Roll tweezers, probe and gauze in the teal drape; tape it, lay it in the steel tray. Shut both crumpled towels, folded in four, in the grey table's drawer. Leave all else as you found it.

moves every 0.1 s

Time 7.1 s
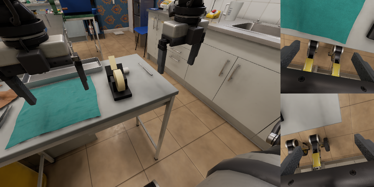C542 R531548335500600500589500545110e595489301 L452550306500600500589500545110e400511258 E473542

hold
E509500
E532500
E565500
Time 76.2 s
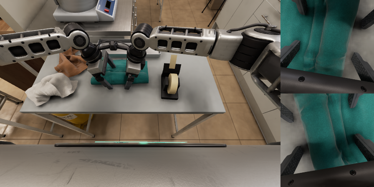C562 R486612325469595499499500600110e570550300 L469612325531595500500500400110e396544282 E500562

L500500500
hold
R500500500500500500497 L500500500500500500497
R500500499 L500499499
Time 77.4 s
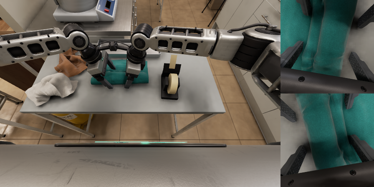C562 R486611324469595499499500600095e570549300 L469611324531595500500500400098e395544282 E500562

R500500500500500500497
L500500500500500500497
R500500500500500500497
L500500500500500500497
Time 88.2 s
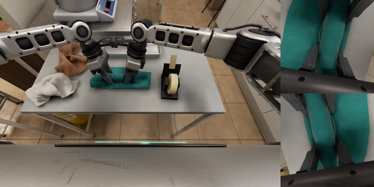C562 R486610320469592477499524597035e567550301 L469610320530592477500475403035e399545286 E500562

hold
hold
hold
R500500500499500500512
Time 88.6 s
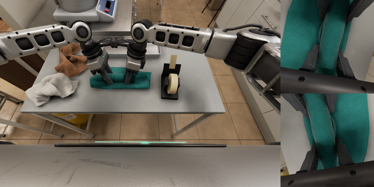C562 R486610320469592477499524597037e567550300 L469610320530592477500476403035e399545285 E500562

hold
R501499500500501500500
hold
R500499501
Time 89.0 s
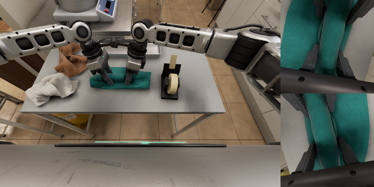C562 R486610320469592477500524597047e567550300 L469610320530592477500476403035e399545285 E500562

hold
hold
hold
R501498500
R501496500
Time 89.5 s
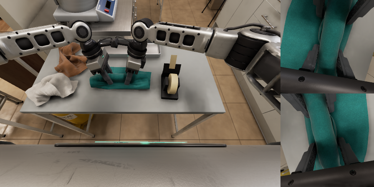C562 R486609320469592477500524597047e567550300 L469610320530592477500476403035e399545285 E500562

R503492500
R504489501501500500500
R504486502
R505485503501500500500
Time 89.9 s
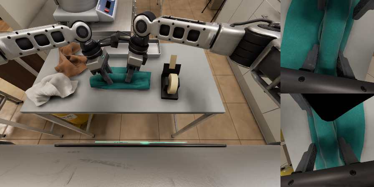C562 R488604321469593478500523597047e569548301 L469610320530592477500476403035e399545285 E500562

R504487503502500500500
R503491504502499499497
R502494507503499496500
R501497510505499493500
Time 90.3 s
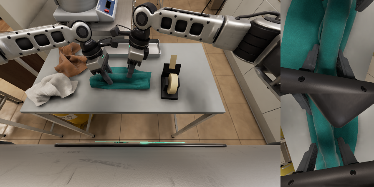C562 R489600323473595482500519598044e570545302 L469610320530592477500476403035e399545285 E500562

R502499513506499491497
R503500516506499491500
R502500516506499491497
R502500514506499491500
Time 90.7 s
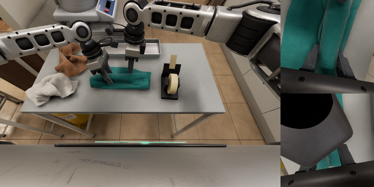C562 R490600330487599490500510600038e563541304 L469610320530592477500476403035e399545285 E500562

R502503510505499492497
R501506507504499494500
R501511505503500495497
R501515505503500496500
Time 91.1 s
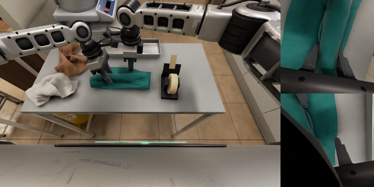C562 R491604333496600496500504600032e558540304 L469610320530592477500476403035e399545285 E500562

R501516503503500496497
R501513502502500497500
R501509501502500498497
R501506500e497499501
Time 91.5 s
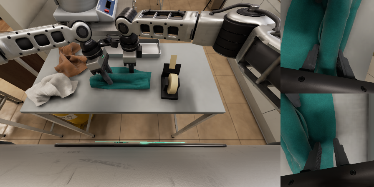C562 R491608334500600499500501600026e556542304 L469610320530592477500476403035e399545285 E500562

R500503500
hold
hold
R500502499
R500504499
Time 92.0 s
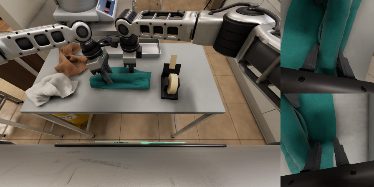C562 R491610334500600500500500600026e555541304 L469610320530592477500476403035e399545285 E500562

R500506499
R500506499500499500500
R500506499
R500504499
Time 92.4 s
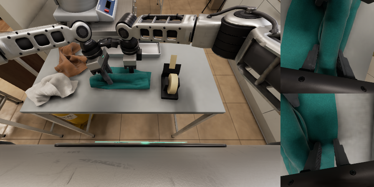C562 R491612333500600499499501600026e555543303 L469610320530592477500476403035e399545285 E500562

R500502499
hold
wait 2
R500501501
R500502501
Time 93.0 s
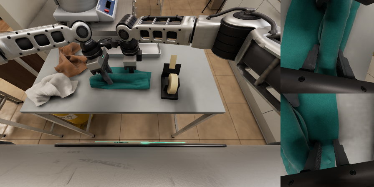C562 R491613333500600500499500600026e555543303 L469610320530592477500476403035e399545285 E500562

R500503500
R500503500501500500496
hold
R500503501500500500493
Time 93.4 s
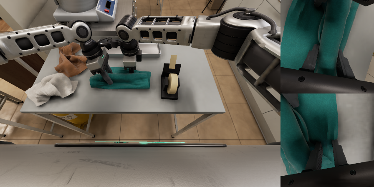C562 R491613333500600500499500600022e555543303 L469610320530592477500476403035e399545286 E500562

R500503502
R501503503500500500494
R501503503
R500503502500500500497
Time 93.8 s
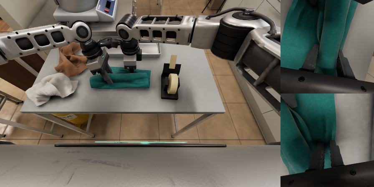C562 R491613334500600500499500600013e555543303 L469610320530592477500476403035e399545286 E500562

R500503502
R501503502500500500497
R501504502
R500504503500500499497
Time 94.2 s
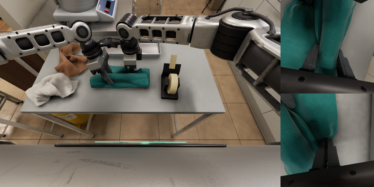C562 R491613335500600500499500600004e555543303 L469610320530592477500476403035e399545286 E500562

hold
R501503502
hold
R501504501
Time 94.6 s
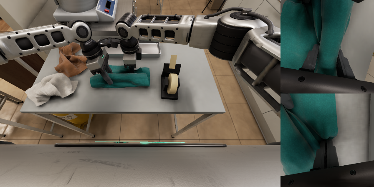C562 R491613335500600500499500600002e554543303 L469610320530592477500476403035e399545286 E500562

R501504501500501500504
hold
hold
hold
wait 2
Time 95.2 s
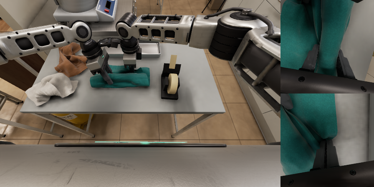C562 R491613336500600499500501600002e554543303 L469610320530592477500476403035e399545286 E500562

R500501501
R501501502
R500500503
R500499503
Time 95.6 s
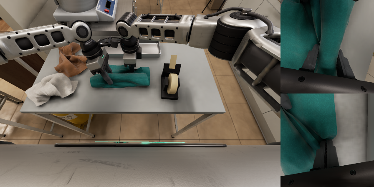C562 R491612336500600499500501600002e553543303 L469610320530592477500476403035e399545285 E500562

R500499504
R500499505
R499499505
R499500505
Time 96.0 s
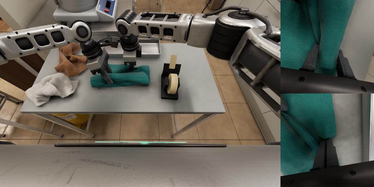C562 R491612338501600499500501600002e552543303 L469610320530592477500476403035e399545285 E500562

R499500505
R499500504
hold
hold
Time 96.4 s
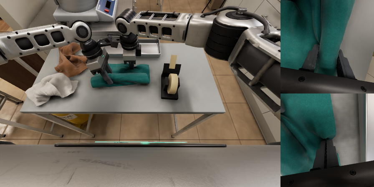C562 R491612340500600499500501600002e551543303 L469610320530592477500476403035e399545285 E500562

hold
L500500500500500500511
hold
hold
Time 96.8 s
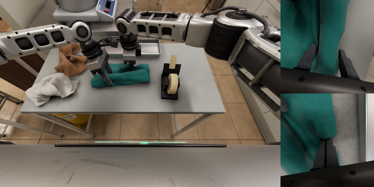C562 R491612340500600500500500600002e551543303 L469610320531592477500476403046e399545285 E500562

L500499500
hold
hold
hold
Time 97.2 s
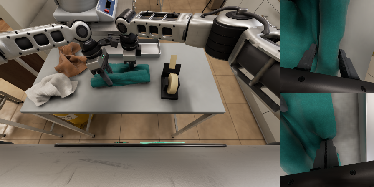C562 R491612340500600500500500600002e551543303 L469610320530592477500476403046e399545285 E500562

L499498501
L499496501
L498493501501500499500
L498490500
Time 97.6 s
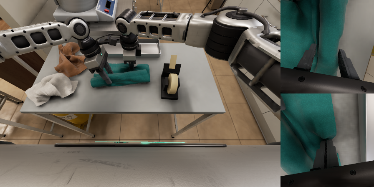C562 R491612340500600500500500600002e551543303 L468608320531592477500476403046e398544285 E500562

L497487501501500500500
L496486503501500500500
L495487504501500500500
L495489505502500500497
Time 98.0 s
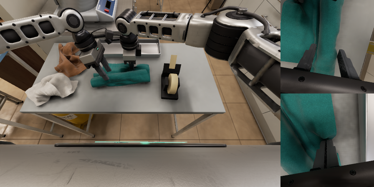C562 R491612340500600500500500600002e551543303 L466602321531593479500478402046e397542284 E500562

L496493507503500502500
L495497509504501505497
L494499513504501506500
L493500516505501507497
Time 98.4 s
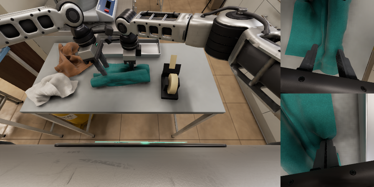C562 R491612340500600500500500600002e551543303 L464600325525595484500483401040e397540286 E500562

L494500518505501508500
L494500519505501508497
L495500517505501507500
L496501515505501507497
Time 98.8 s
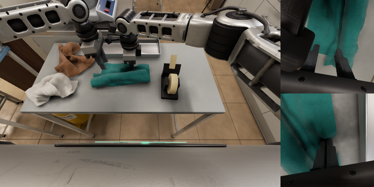C562 R491612339500600500500500600002e551543303 L461600334513599492500492400031e401538289 E500562

L497504512504501506500
L498507509503500505497
L498511508503500505500
L498514507504500504500e506501504
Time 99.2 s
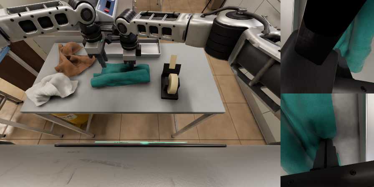C562 R491612340500600500500500600002e551543303 L461604338505600497500497400028e405538292 E500562

L499514505503500503500
L499511504502500503500
L500509502
L500505501501500501500
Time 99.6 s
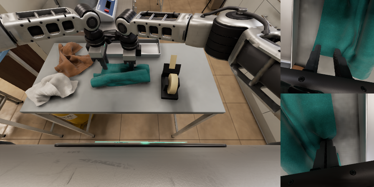C562 R491612340500600500500500600002e551543303 L460609339501600499500499400028e407539293 E500562

hold
L500500500
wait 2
L500502502
L500505503
